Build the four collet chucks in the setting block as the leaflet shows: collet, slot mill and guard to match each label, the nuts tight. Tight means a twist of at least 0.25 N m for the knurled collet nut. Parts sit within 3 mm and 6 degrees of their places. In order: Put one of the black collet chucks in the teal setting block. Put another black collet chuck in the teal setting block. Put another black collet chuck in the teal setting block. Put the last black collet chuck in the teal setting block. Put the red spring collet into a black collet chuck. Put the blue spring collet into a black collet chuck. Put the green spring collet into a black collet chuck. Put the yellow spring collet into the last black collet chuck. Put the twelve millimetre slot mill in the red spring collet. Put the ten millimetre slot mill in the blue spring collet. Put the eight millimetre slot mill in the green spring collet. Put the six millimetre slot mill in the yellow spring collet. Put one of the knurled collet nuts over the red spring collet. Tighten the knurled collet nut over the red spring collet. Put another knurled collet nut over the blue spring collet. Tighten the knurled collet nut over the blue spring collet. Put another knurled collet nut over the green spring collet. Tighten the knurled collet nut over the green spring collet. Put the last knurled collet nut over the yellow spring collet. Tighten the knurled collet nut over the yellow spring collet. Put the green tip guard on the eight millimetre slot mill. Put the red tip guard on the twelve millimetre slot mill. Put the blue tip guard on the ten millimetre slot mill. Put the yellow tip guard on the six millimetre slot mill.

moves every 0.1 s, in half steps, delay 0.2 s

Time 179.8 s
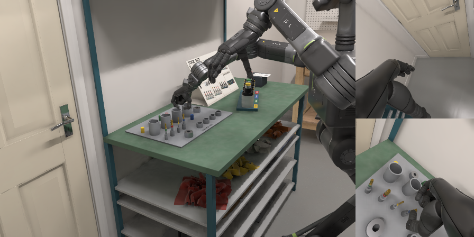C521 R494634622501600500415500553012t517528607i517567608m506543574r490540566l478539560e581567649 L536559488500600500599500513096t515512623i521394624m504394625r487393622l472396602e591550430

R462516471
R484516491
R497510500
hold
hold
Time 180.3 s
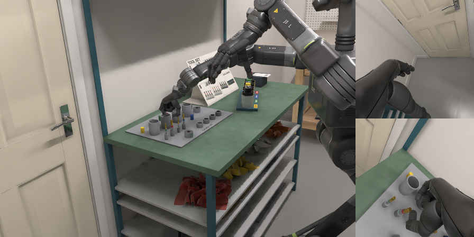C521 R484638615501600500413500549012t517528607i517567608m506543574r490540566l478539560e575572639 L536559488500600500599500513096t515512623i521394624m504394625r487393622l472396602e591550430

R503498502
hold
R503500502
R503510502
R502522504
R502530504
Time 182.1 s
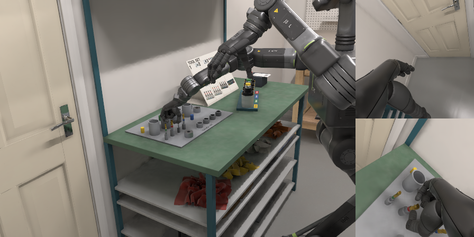C521 R485647615500600500413500549012t517528607i517567608m506543574r490540566l478539560e575576638 L536559488500600500599500513096t515512623i521394624m504394625r487393622l472396602e591550430

hold
Rt500502500i500498500
Rt500505500i500495500
hold
Ri500495500
Ri500495500
Rt500501500i500495500
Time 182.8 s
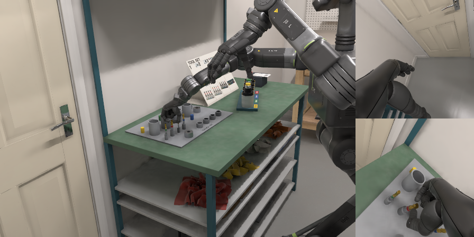C521 R485647616500600500413500550007t517531607i518563608m506543574r490540566l478539560e575576639 L536559488500600500599500513096t515512623i521394624m504394625r487393622l472396602e591550430

Rt501502500i501495500
Rt501503500i501495500
Rt500500499i500499499
Rt500502497i500497497m500500498r500500498l501500498
Rt500504497i500496497m500500497r500500497
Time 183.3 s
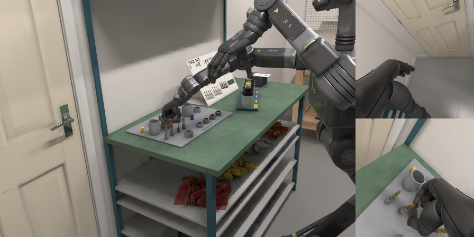C521 R485647616500600500413500549002t518533607i519557609m506543574r490540566l478539560e575576639 L536559488500600500599500513096t515512623i521394624m504394625r487393622l472396602e591550430

R502490501m500500497r500500497l501500497
R502478501i501495498m500500497r500500497
R502458501m500500497r500500497l501500497
R503446502t500504498m500500497r500500497
R503450502m500500497r500500497l500500498
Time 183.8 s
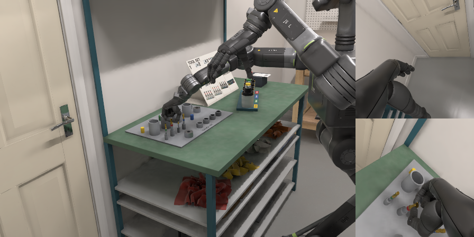C521 R485645616500600500413500550001t518534606i519557608m506543570r490540562l479539556e575575639 L536559488500600500599500513096t515512623i521394624m504394625r487393622l472396602e591550430

R504468501m500500497r500500497l500500498
R502484501
Rm500500497r500501498l500501498
hold
hold
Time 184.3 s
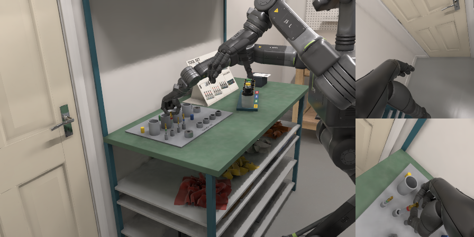C521 R485636616500600500413500550001t517534606i519557608m506544565r490540558l479539553e576571640 L536559488500600500599500513096t515512623i521394624m504394625r487393622l472396602e591550430

R504478501m500501499r499501499l500501499
R506456505500502500500
R515426516500506500500
R527414531500508500500r500502499
R543416550500508500500
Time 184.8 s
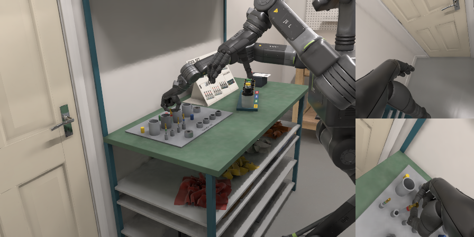C521 R485631616500600500414500550001t518534606i519557608m506544563r490541557l478541551e576569640 L536559488500600500599500513096t515512623i521394624m504394625r487393622l472396602e591550430

R558434569500510500500
R570458583500512500500
R573478588500512500500
R575490590500514500500
R577492591500514500500e570492566
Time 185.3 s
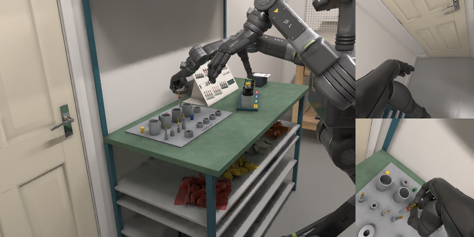C521 R498615631499600500418499558001t517534606i519557608m506545563r490543556l478541551e586559654 L536559488500600500599500513096t515512623i521394624m504394625r487393622l472396602e591550430

R576492588501514498500
R576492588501514498500
R576492588501516498500
R575492590500516500500
R575490590502518501500
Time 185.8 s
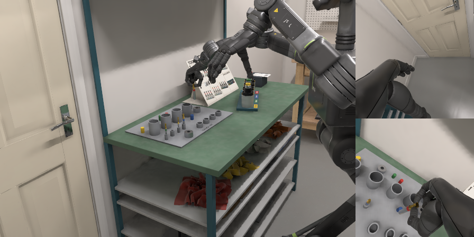C521 R518614656499600501427499568001t517534606i519557608m506545563r490543556l478541551e609559673 L536559488500600500599500513096t515512623i521394624m504394625r487393622l472396602e591550429

R576492588502518501500
R575492587501518498500
R576492588501516498500
R576490588500516500500
R575490587502518501500
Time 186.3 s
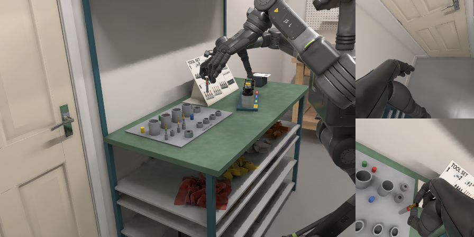C521 R535612676499600502437498578001t517534606i519557608m506545563r490543556l478541551e625563681 L537559488500600500599500513096t515512623i521394624m504394625r487393622l472396602e591550430

R575492587503518500500
R575492587503518500500
R573490588500518500500
R575490587500518500500t501503499i501495497l500501500
R575492587503516500500
